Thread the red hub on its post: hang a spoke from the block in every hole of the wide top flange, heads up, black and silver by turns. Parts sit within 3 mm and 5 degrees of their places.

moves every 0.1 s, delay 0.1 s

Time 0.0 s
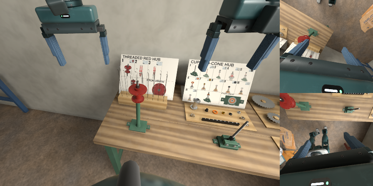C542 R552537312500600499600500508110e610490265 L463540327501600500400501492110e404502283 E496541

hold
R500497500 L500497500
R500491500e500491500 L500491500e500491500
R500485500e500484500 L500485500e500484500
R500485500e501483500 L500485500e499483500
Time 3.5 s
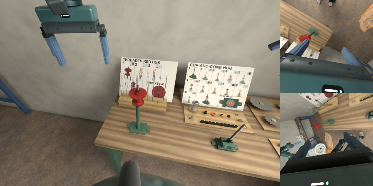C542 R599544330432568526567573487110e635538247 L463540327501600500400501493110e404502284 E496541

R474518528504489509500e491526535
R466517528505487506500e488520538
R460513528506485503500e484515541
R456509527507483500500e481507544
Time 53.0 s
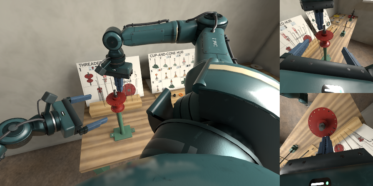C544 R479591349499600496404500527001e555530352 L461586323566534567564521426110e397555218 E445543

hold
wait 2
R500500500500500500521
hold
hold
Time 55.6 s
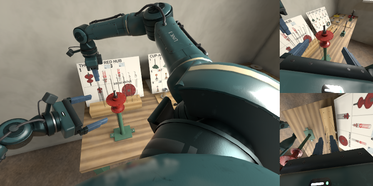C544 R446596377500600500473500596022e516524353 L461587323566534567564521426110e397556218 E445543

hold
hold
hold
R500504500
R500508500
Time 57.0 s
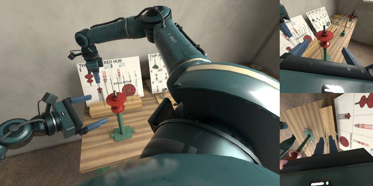C544 R446599377500600500473500596013e515526354 L461587323566534567564521426110e397556218 E445543

hold
R500499500
R500491500
R499480500
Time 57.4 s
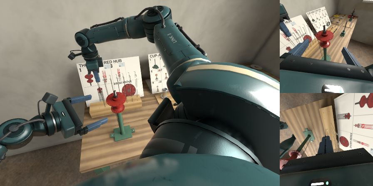C544 R447599377500600500473500596001e515526354 L461587323566534567564521426110e397556218 E445543

R499464500e503485497
R501450499500499500500e504477495
R506441495500496500500
R512438490500493500500
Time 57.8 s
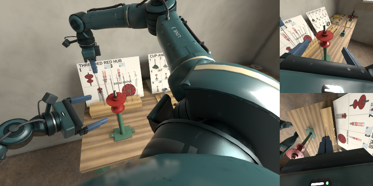C544 R447578376500600500471500596001e518517352 L461587323566534567564521426110e397556218 E445543

R520440485500489500500
R526442481500485500500e529482495
R529444479499483500500e528483494
R529444479499482500500e525485494
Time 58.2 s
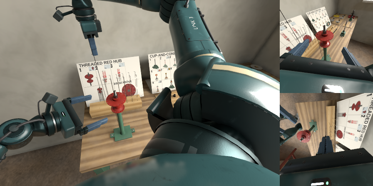C544 R455556370499600500455499589001e526511351 L461587323566534567564521426110e397556218 E445543

R528444480499482500500e521487493
R529445480499482500500e518487492
R532451476499482500500e520491493
R535461473499482500500e523495495
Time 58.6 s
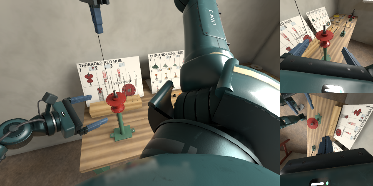C544 R468532361498600499433499574001e536505348 L461587323566534567564521426110e397556218 E445543

R535479473499484500500e527499495
R531495476499487500500e528502495
R520507485499492500500e521505497
R509511493499496499500
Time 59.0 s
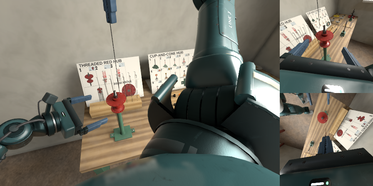C544 R482525350497600498418499558001e549505346 L461587323566534567564521426110e397556218 E445543

R503509497
hold
hold
hold
hold
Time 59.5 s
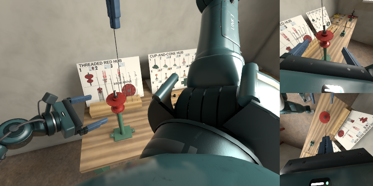C544 R483527349498600497418500557001e550506346 L461587323566534567564521426110e397556218 E445543

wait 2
R500501500
R499503499
R499504498
R500505499
R500505500
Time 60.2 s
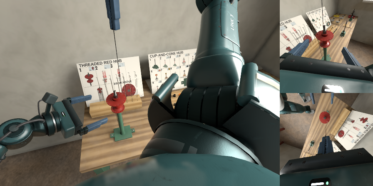C544 R483528349498600497418500557001e550507346 L461587323566534567564521426110e397556218 E445543

R500505500
R500503500
hold
hold
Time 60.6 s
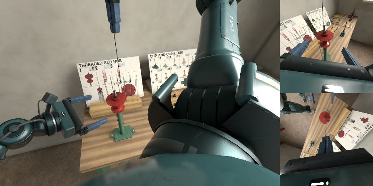C544 R483530349498600497418500557001e551508346 L461587323566534567564521426110e397556218 E445543

hold
R500509500
R500519500
R500533500
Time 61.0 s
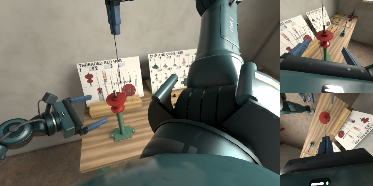C544 R483533349498600497418500557001e551509347 L461587323566534567564521426110e397556218 E445543

R500544500
R501551499e512523504
R501553499e512522503
R500554499e510522503
